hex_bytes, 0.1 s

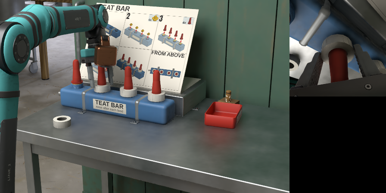R -153 482 1555, 10 97 -22, 91 0 42, 56. Camera 583, 0 32 95, 100 1 0

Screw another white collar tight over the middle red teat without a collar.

8038007FF81480084C9A4
